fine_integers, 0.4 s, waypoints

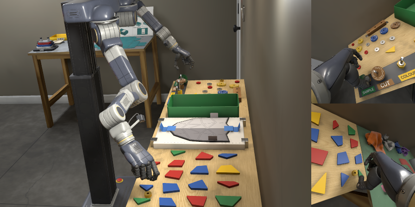R 299 -718 73, 0 0 -100, 81 -58 0, 24, tips 16 20 106, 17 74 108, 6 44 74, -10 40 66, -22 39 60. L 361 351 124, 0 -9 -100, -100 0 0, 41, tips 15 -8 117, 15 -85 118, 7 -44 74, -10 -41 65, -22 -39 60. Base. Camera 537 -1763 775, -16 91 -38, 99 14 -8
29868,-71843,7266,-27926,-14353,-35,2399,1629,1977,10608,1676,7350,10770,591,4402,7434,-1008,4041,6612,-2154,3944,5962,36056,35125,12354,21740,-21808,951,4088,1501,-844,11680,1500,-8495,11809,651,-4371,7372,-1003,-4132,6474,-2178,-3932,5968,0,0,0

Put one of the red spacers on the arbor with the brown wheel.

29975,-71771,7295,-27921,-14352,-26,2420,1636,1929,10698,1676,7364,10775,592,4403,7445,-1010,4040,6614,-2130,3946,5973,42933,42219,7911,19519,-23790,917,4079,1491,-839,11679,1491,-8428,11826,652,-4372,7383,-1003,-4035,6536,-2155,-3935,5975,3,4,1
